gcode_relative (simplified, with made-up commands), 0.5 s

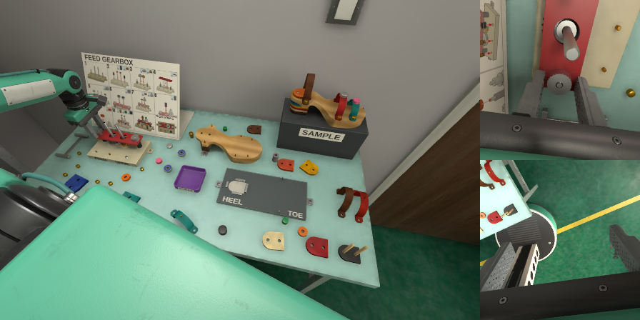R 495 -412 522, 0 0 -100, 0 -100 0, 110. L 406 787 74, 0 0 -100, -97 -23 0, 35. Base. Head 27 52. Camera 121 36 660, 55 28 -79, 46 -89 0

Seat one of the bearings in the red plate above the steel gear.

T1 G91 G1 X0.0 Y0.2 Z0.1
T2 G91 G1 X0.5 Y-3.2 Z28.2
